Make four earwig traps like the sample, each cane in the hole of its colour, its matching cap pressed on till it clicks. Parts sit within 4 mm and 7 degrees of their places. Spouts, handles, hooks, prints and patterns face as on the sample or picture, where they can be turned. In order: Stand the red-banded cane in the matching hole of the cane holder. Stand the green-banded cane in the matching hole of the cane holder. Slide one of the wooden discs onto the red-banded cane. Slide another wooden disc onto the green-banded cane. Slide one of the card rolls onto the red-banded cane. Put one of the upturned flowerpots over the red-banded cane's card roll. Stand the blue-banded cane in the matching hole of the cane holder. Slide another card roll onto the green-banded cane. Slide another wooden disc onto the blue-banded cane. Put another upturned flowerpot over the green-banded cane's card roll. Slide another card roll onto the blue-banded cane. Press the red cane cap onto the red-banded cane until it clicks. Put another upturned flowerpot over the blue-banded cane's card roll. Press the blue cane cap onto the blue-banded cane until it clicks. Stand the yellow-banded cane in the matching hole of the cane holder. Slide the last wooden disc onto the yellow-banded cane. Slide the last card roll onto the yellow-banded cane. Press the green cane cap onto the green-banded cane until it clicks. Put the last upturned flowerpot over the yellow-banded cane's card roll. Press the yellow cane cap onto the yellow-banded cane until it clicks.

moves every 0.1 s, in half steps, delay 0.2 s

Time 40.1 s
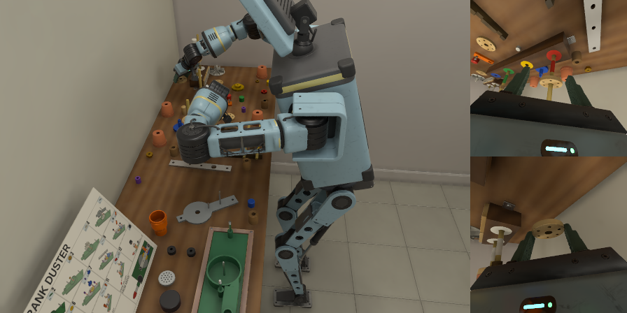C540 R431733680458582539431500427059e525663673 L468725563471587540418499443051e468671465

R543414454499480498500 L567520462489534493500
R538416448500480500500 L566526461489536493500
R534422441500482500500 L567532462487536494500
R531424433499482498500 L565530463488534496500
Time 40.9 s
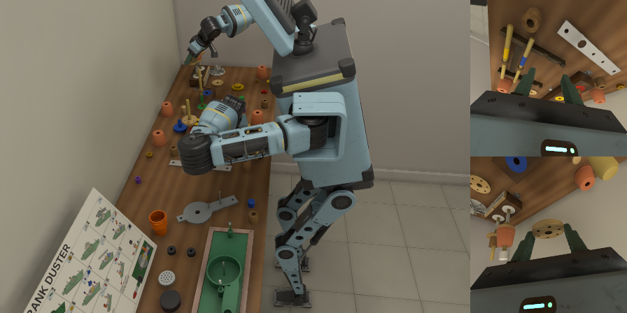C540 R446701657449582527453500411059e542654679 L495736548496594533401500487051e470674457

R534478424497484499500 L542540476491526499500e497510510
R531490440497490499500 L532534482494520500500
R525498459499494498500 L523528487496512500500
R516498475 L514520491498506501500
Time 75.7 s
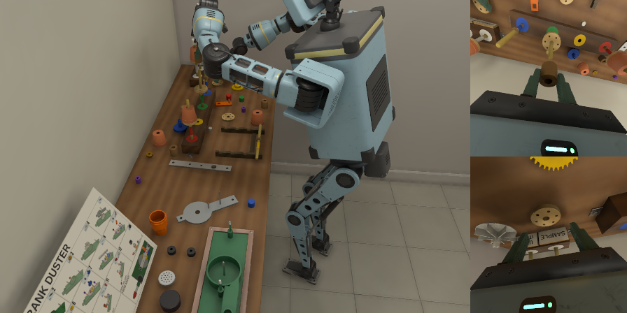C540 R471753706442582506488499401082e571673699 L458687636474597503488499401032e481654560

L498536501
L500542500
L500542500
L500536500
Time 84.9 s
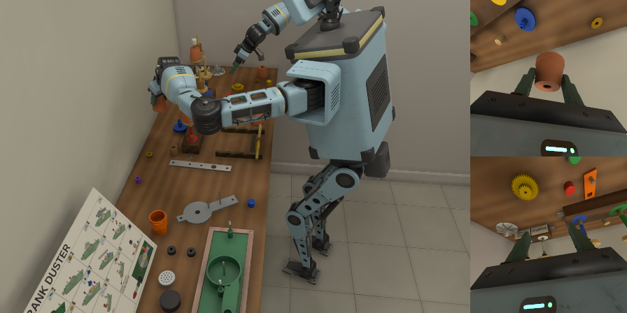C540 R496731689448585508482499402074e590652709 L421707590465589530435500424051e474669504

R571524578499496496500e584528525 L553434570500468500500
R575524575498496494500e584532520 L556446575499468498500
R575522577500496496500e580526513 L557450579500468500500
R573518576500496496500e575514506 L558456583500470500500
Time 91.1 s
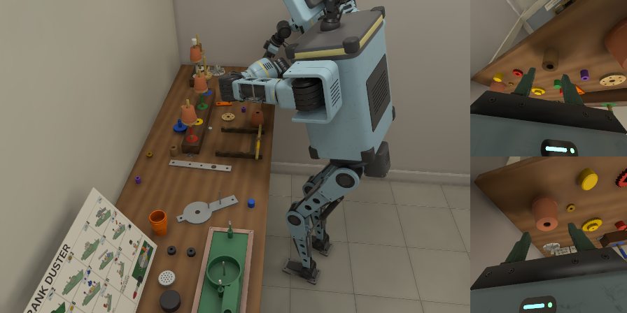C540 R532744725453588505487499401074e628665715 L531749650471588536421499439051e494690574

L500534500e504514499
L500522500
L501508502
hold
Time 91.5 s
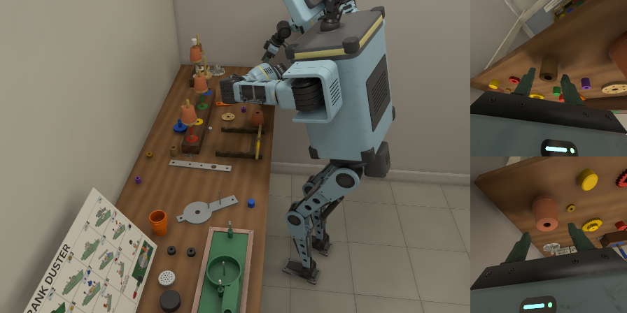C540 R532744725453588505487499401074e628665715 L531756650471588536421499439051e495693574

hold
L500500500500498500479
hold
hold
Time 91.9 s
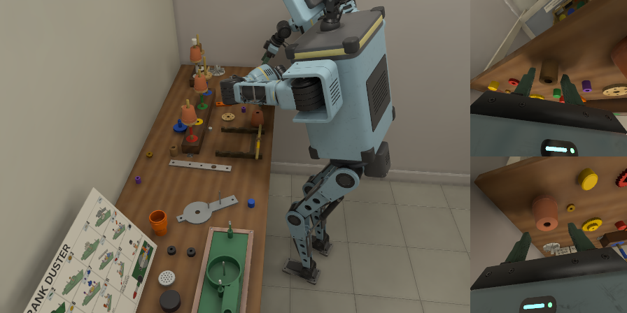C540 R532744725453588505487499401074e628665715 L531757650471588536421499439051e495693574

hold
hold
hold
L500488500500500500497
L500474500
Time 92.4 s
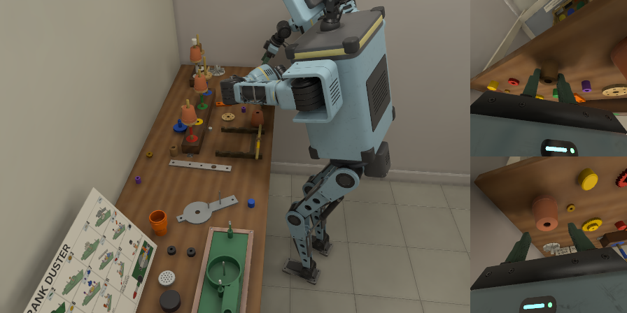C540 R532744725453588505487499401074e628665715 L531757650470588536421499438033e495693574

L492452501
L482434504
L466420511e478450491
L448416515e474442486
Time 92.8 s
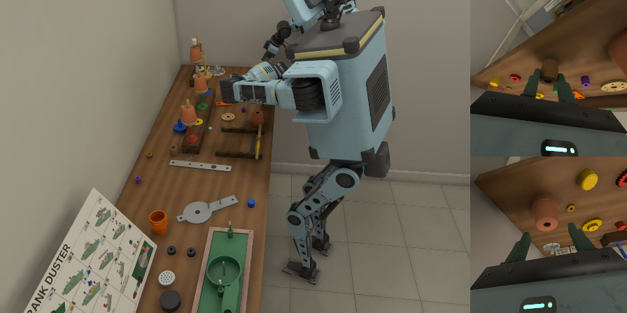C540 R532744725453588505488499401074e628665715 L530749650470588536421499438033e493689574

L436414517e472444483
L428420518e473452480
L424420520e477454479
L422422520e482454479
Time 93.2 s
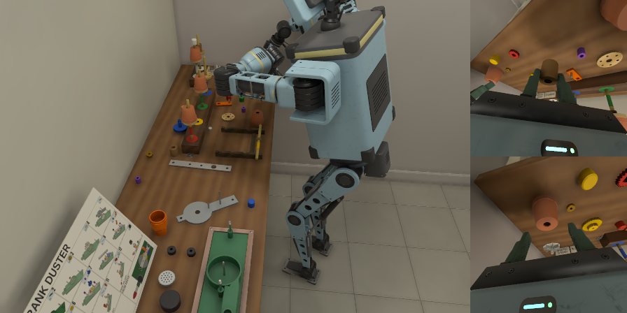C540 R532744725453588505488499401074e628665715 L519731653471589536421499438033e487677571

L422424520e485456482
R500502500 L420426521e488460485
L420426521e493462488
L418426520502500499500e497462491
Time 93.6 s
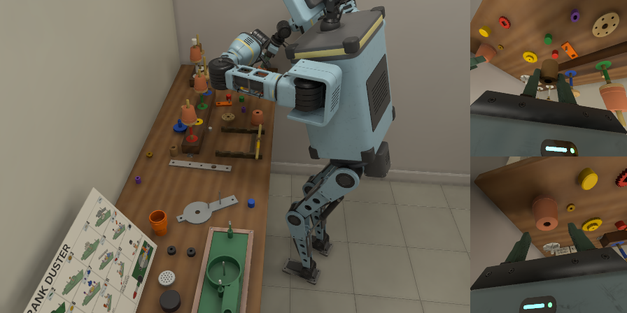C540 R532744725453588505487499401074e628665715 L500713658471589536421499438033e484668568

L417430518
L414436517
L411440520
L410450521
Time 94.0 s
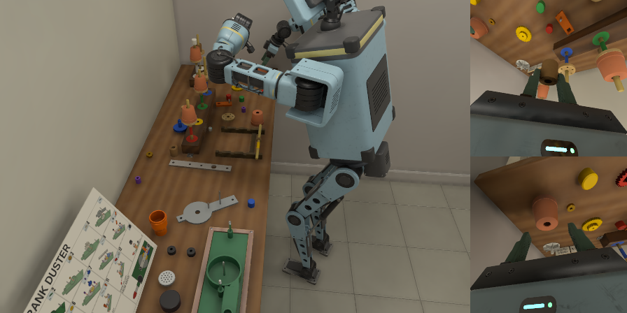C540 R532744725453588505487499401074e628664715 L485700662472589536421500438033e484661567

L417468518
L429482516
L448494511
L469500507501500502500
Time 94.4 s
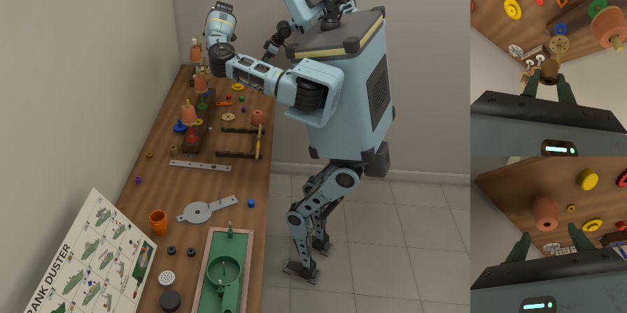C540 R532744725453588505487499401074e628664715 L467690666472589536421500439033e487657570

L484502504
hold
hold
hold
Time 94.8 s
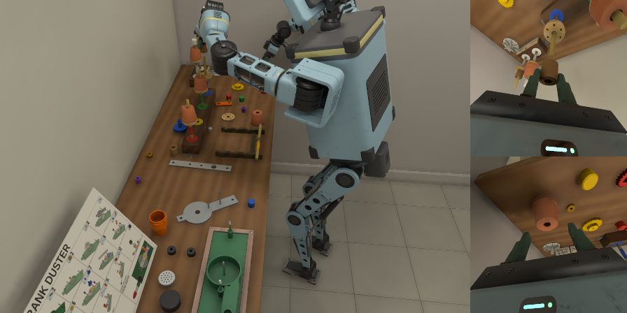C540 R532744725453588505488499401074e628664715 L461690668472589537421500439033e488657572

L503512501
L503524501
L500532500e495510498
L500536500
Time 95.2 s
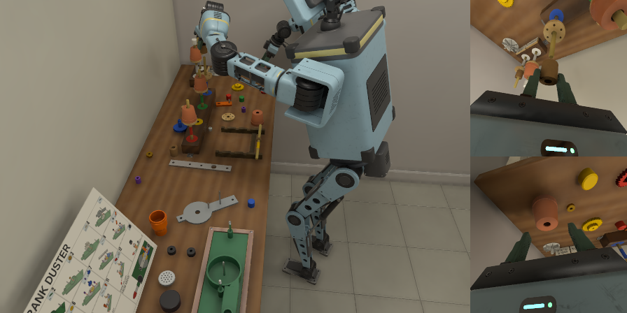C540 R532744725453588505487499401074e628664715 L461693668471588537421500439033e487659572

L500540500
L500546500
L500556500
L500570500
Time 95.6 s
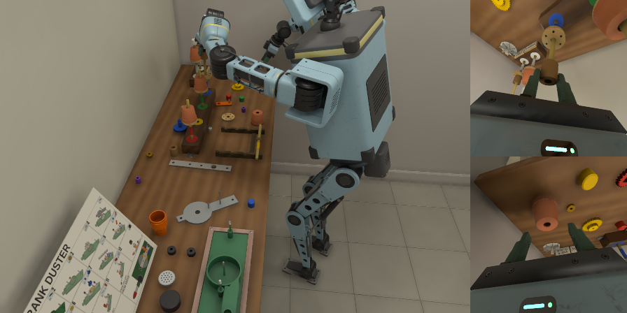C540 R532744725453588505487499401074e628665715 L461701668471588537421500438033e486663571

L500572500
L500566500
L500548500
L500532500498500501519e502508499
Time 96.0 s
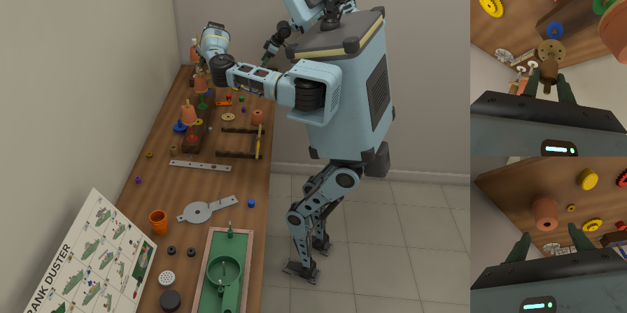C540 R532744725453588505487499401074e628665715 L461715668471588537421500439033e486671570

L500514500
hold
hold
hold
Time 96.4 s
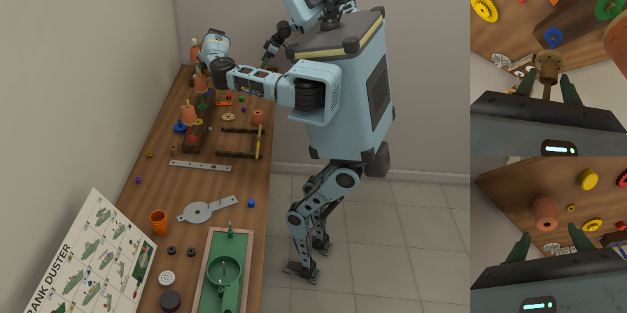C540 R532744725453588505487499401074e628665715 L461720668471589536421499439052e486672570

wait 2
L503488497
L508476493500502500500
L522466485499508498500
L536468476499512498500
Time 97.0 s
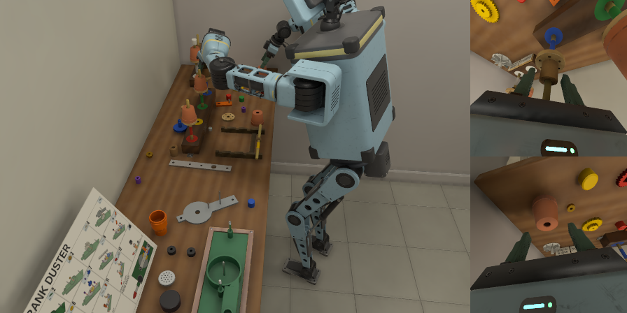C540 R532744725453588505487499401074e628665715 L461718667471589536421499439052e486671569

L554480472499518498500
L566502471497520499491
L570530481497522499500
L564554495497524499500e497524492
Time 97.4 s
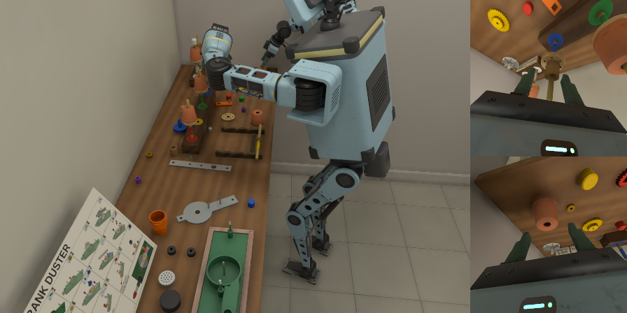C540 R532744725453588505488499401074e628665715 L472713661477589539414500449045e481670562

L554578512497526497500e507534508
L543594525495528498500
L531602531495530498500
L519600535497530499500
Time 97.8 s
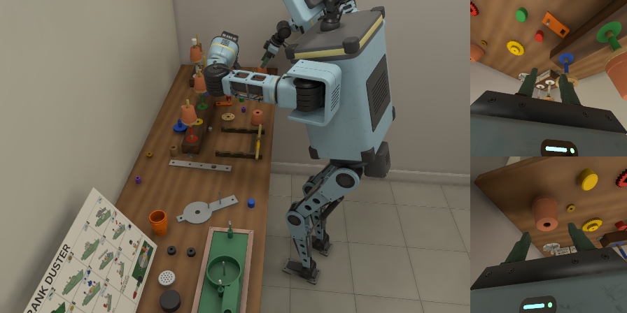C540 R532744725453588505487499401074e628665715 L483726662484590540407500463043e483678563

L512588532497524499500
L509574524498520501500
L506552515500512500500
L505534507
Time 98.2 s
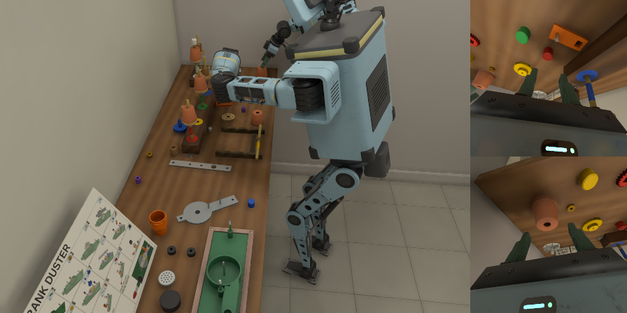C540 R532744725453588505487499401074e628665715 L487746669493591540402500483043e489688570

L503514501500500500500
L503504501
hold
hold
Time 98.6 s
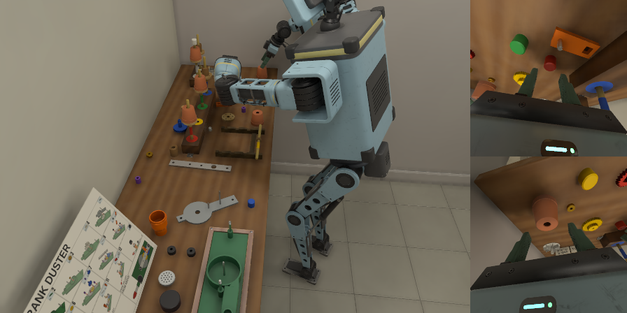C540 R532744725453588505487499401074e628665715 L488752670495592540401500486043e491690571

L498508501
L498518501
L500530500e506508504
L500534500
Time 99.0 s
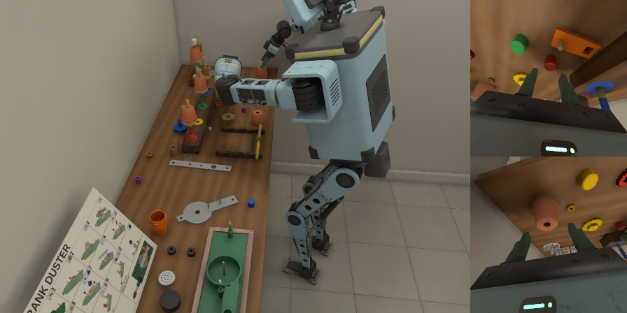C540 R532744725453588505487499401074e628665715 L488753671495592540401500486043e492691572

L499530498
L501522497
L500510500
hold
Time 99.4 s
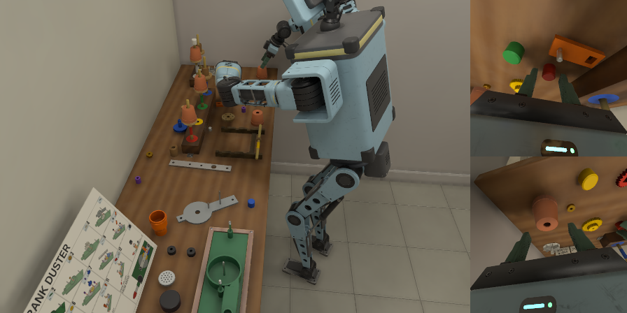C540 R532744725453588505488499401074e628665715 L488759670495592540401500486043e493694572

hold
L500500500500500500460
L500500500500500500460
L500500500500500500467
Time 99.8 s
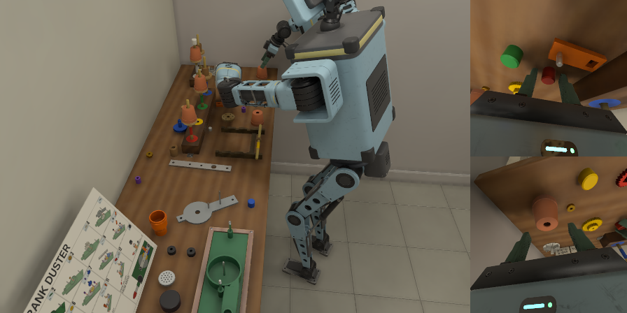C540 R532744725453588505488499401074e628665715 L488760671495591540401500486040e493694572

hold
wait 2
L500488500
L499474498
L499456492500496500500
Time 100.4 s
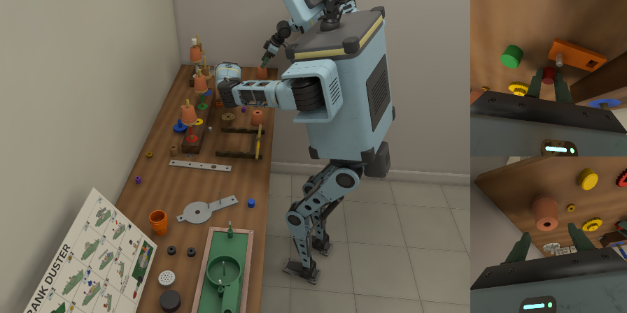C540 R532744725453588505487499401074e628665715 L488760671495592540401500486024e493693572

L497444480500490500500
L490436457500482500500
L484434433500472500500e453460441
L480436418500466500500
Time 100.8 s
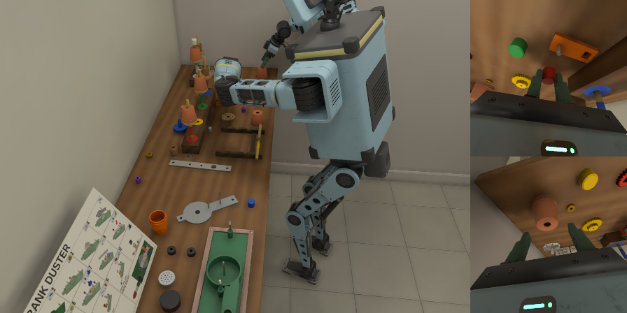C540 R532744725453588505488499401074e628665715 L487748666491591540402500479024e487688567

L478436412499464498500
L477442408499464498500
L474442407497462499500
L472444406498462501500e474466429
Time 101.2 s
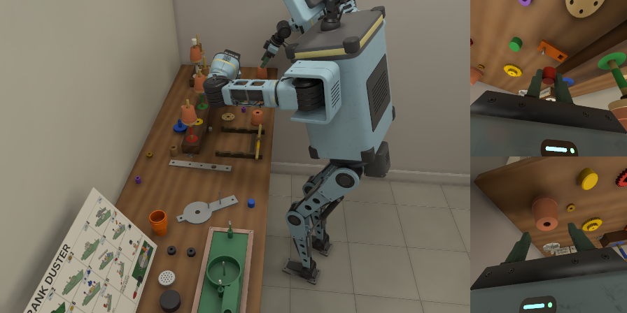C540 R532744725453588505488499401074e628665715 L483736650483591537409500458024e478681551

L470442407498462501500e478462429
L468442407499464498500e483466430
L464442409499464498500e487468430
L462444409497462499500
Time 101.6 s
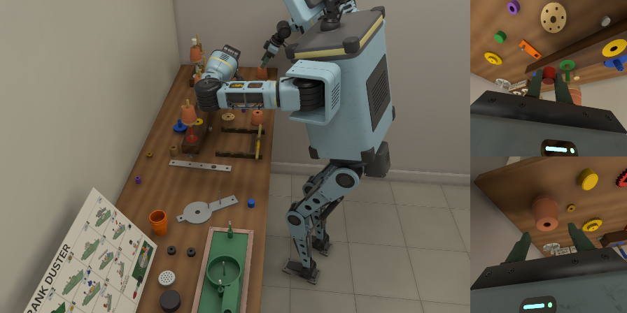C540 R532744725453588505488499401074e628665715 L477724630473591531424500435024e473674535

L461438412498462501500
L461440412500462500500
L457440413500462500500
L454440415499464498500e506466440
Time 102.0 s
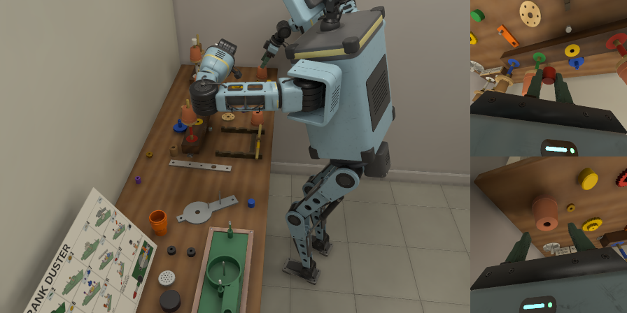C540 R532744725453588505488499401074e628665715 L468710609465591521448500415024e472668521

L452442415497464499500e507466444
L450448416500464500500e510474445
L450458416500464500500e512482445
L455470423500472500500
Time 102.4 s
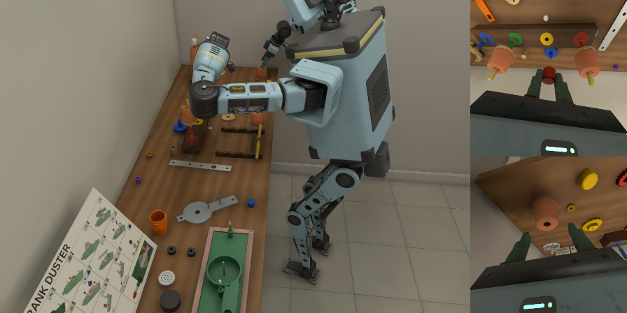C540 R532744725453588505488499401074e628665715 L459698593462592512469500405024e473662508

L463486435498482501500
L476500453498492501500
L487504471
L495504487
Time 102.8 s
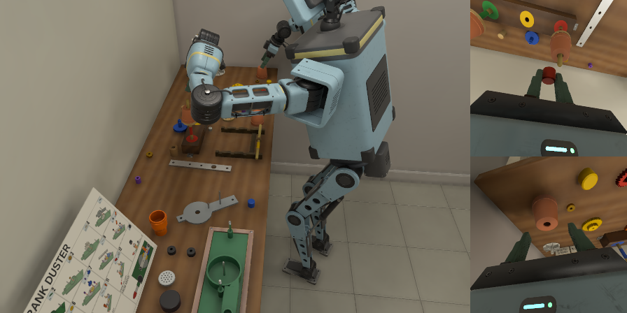C540 R532744725453588505488499401074e628665715 L450693578460592505487500401024e476661498

L499502496500500500500
hold
hold
L501512502
L501524502
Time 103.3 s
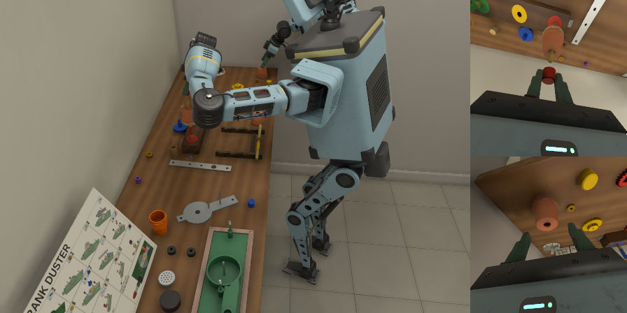C540 R532744725453588505487499401074e628665715 L449694575460592505487500401024e477661497

L501534502
L500536500
L500532500
L500526500
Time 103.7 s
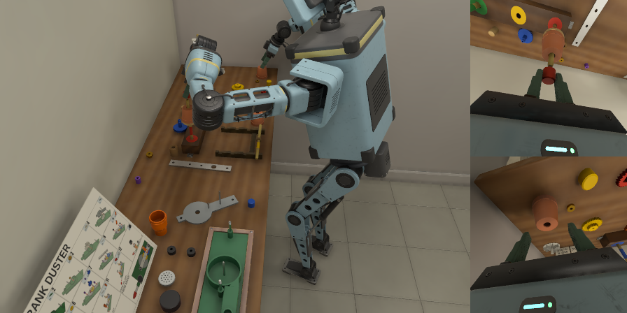C540 R532744725453588505487499401074e628665715 L449699575460592505487499401024e477664496

L500524500
L498524501
L497530499
L497538499
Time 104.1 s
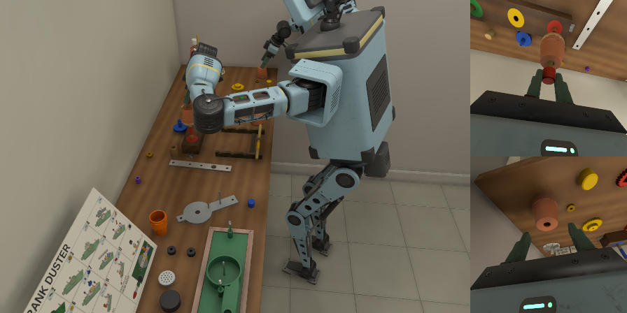C540 R532744725453588505487499401074e628665715 L449704576459591505487500401024e477666496

L497544497
R496502501 L497544497
R496510501502498499500 L497546497
R494520502 L499544496e500506500
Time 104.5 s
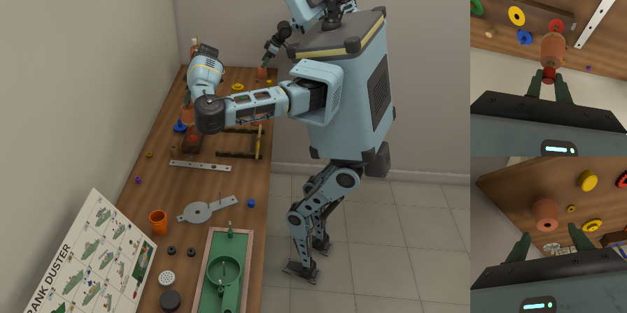C540 R533744725453588505488499401074e628665715 L448704576458590506487501401024e477666495

R494534502 L500532496
R494544502 L500518496
R496538500 L499510498
R496524501 L499502498
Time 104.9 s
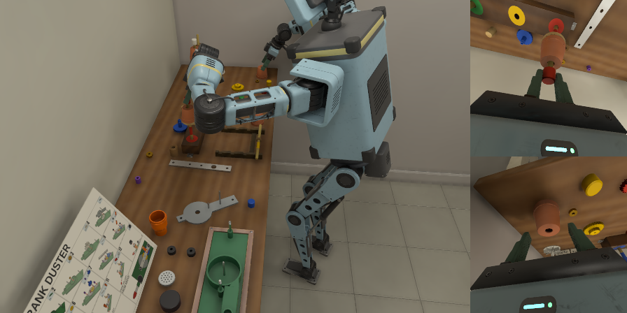C540 R532751725453588505488499401074e626667715 L449704575458591505487500401024e477665495

R498510501
L502500499
hold
R502500499499500498474 L500500500499500498519
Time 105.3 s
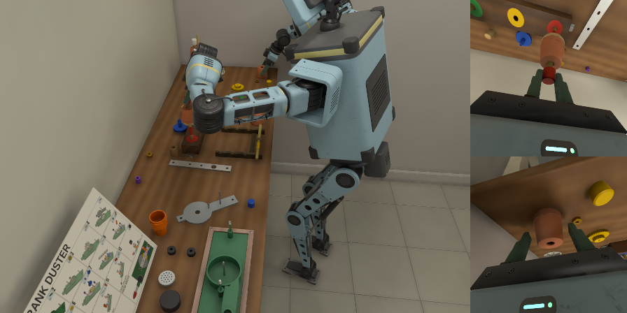C540 R532754725453588505488500401074e625668715 L449704575460591505487500401024e477665495

R502502499
R500502500500500500500
hold
hold
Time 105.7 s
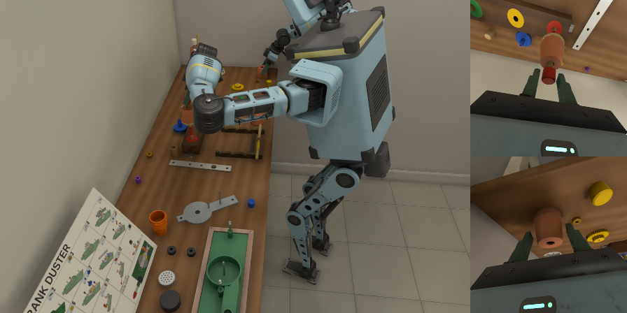C540 R532754725453588505488500401053e625668715 L449704575460592505487500401043e477665496

hold
R500502500500500500495
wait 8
R500492500 L500488500
R499478498 L498474501
R493456494 L496452495500502500500
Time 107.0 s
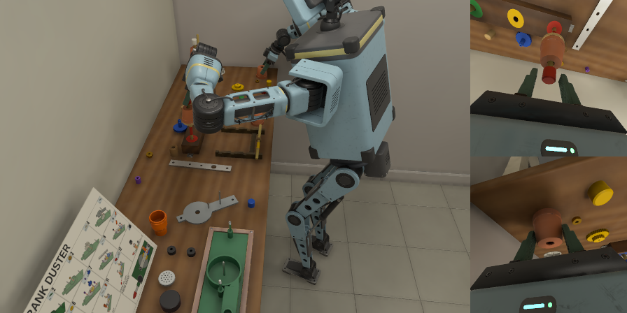C540 R532754725453588505488500401052e625668715 L449703575461592505487500401043e477665496

R488440485e506476500 L497442486500506500500
R476428470e494472500 L502446470500512500500
R463426456e483472500 L508464452500518500500
R451426448 L518490434500524500500
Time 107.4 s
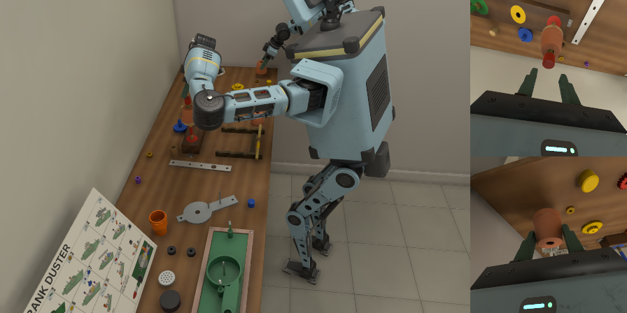C540 R529742722453588505488499401052e626664715 L449692572461592507482500402043e478661493

R443428444 L528512419500528500500
R441434443 L536536412500532500500
R438436442 L540548411500534500500
R436438443e435462490 L545558413500534500500
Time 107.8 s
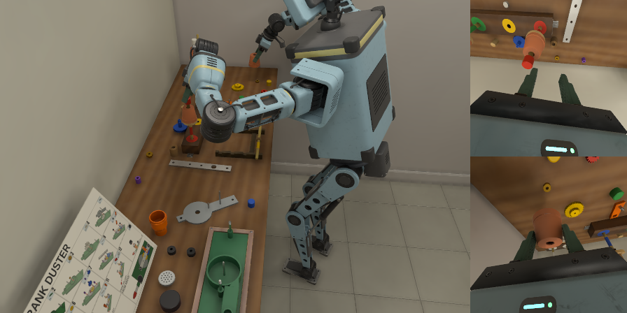C540 R516725709453588505488499401052e618658715 L455695554463592516460500408043e489663474

R434440443 L548560416499534498500
R432440444 L549562420499534498500
R430442443 L550564422500534500500
R431444445 L555564424500536500500e618494444
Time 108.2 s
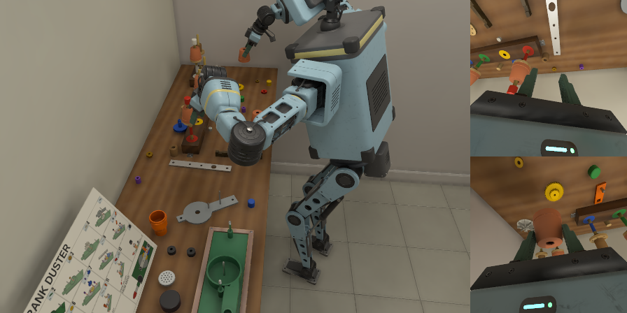C540 R504714698453588505489499401052e603651712 L463706538468592524441501419043e511664453

R431446445e426466468 L556564426500536500500e616494455
R428446443e426466461 L558566427500534500500e612490467
R426446444e426470457 L560566427498534501500e606482476
R425450447e425478453 L564568430498536501500e597482486
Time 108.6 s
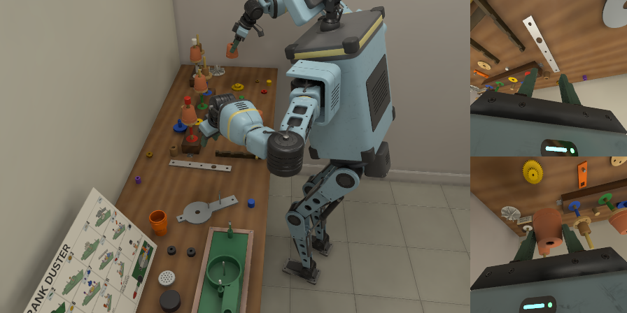C540 R489702686453588505489499401052e587644706 L475720522475591532422501437043e536662443

R425450447e427480448 L564566432500536500500e589484493
R425452447e428482443 L567564433499536498500e580486496
R427454448 L569564434500536500500e569488502
R437462455 L572564435500536500500e562490505
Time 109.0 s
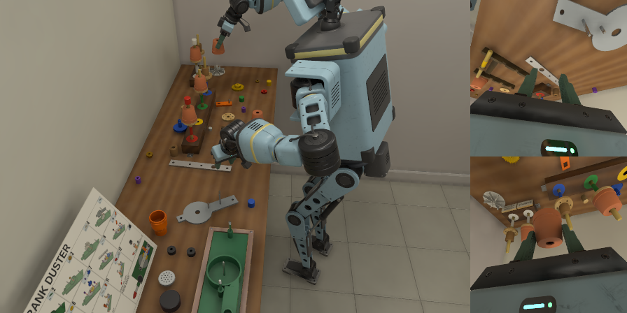C540 R470690674454588505489499401052e572640695 L491736505485591538407501462043e555659441

R449472466 L571560439498534501500e553494506
R464482477 L565552450498526501500e544496505
R475488486 L556542460500518500500e534500506
R489496493 L538532471499512498500e518492502
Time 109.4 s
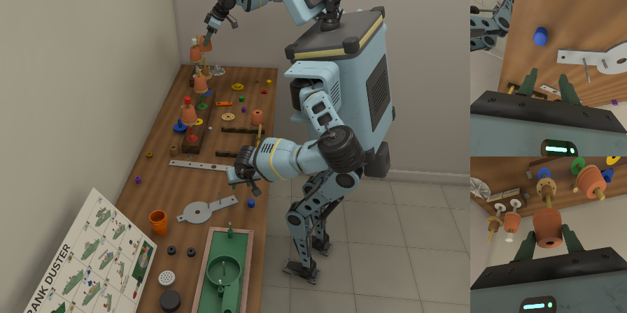C540 R461685667453588505489499401052e561638684 L504748494492591541402500481043e567657442

R497500497 L523520483e503490501
L510510492e500492500
L504504499e498496501
hold
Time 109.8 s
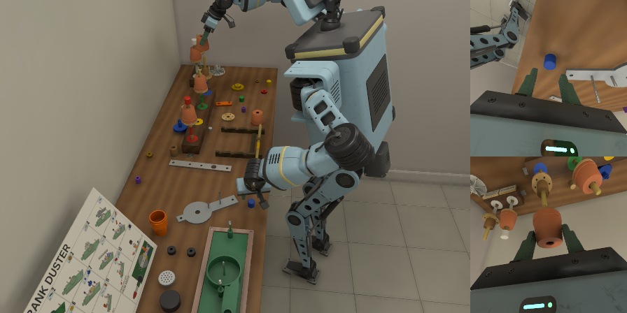C540 R459685666453588505489499401052e560638683 L510752490495591541401501486043e570656442

hold
hold
R500500500500502500500
R503506501
R504514500
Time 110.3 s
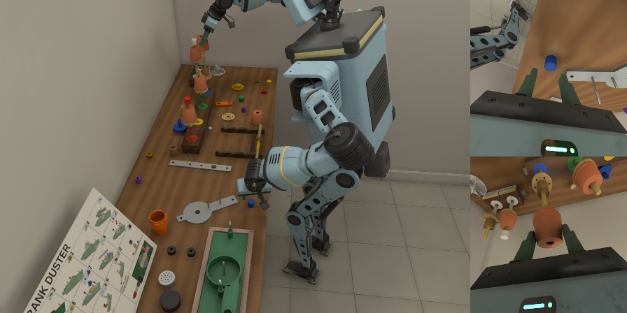C540 R459685666453588505488499401052e560639683 L510753490495591541401501486043e570656442

R504530500
R504548500
R502562499
R500570500e496528508
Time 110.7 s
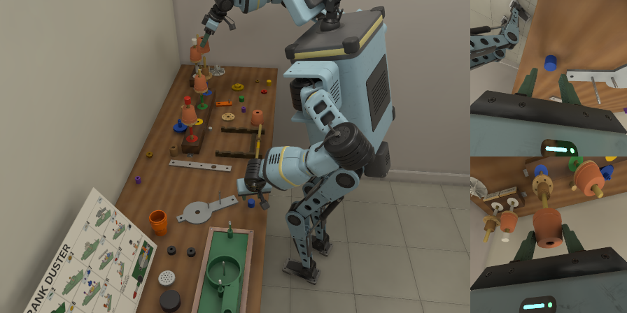C540 R460689666453588505488499401052e560641684 L510753490495591541401501486043e570656442

R500566500e495524504
R502556499e498522505
R502546499e497518503 L499504498
R500538500 L499512498
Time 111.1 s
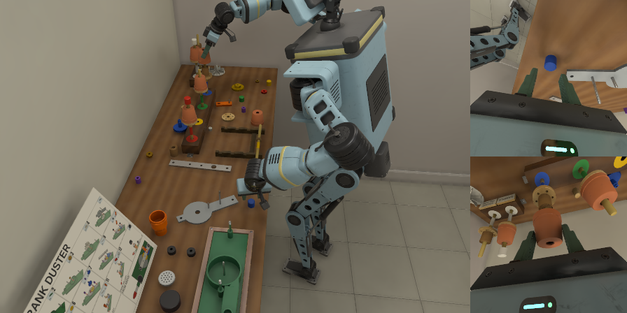C540 R460703666453588505488499401052e559647686 L510752490495591541401501486043e569656442

R500534500 L497522499
R500542500 L499534498
R500542500 L499534498
R500532500 L500526500
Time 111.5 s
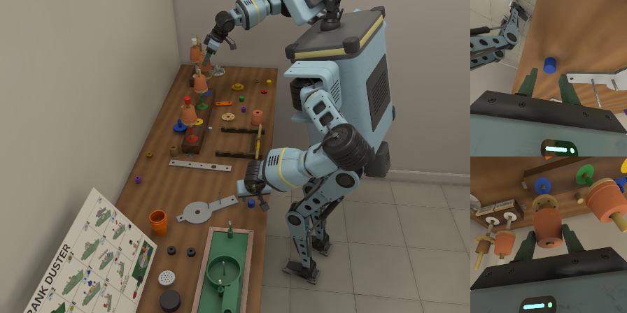C540 R461713666453588505488499401052e559651686 L510757490495591541401501486043e567657441

R500518500 L500514500
hold
L500502500
R500502500500500500523 L500500500500500500460
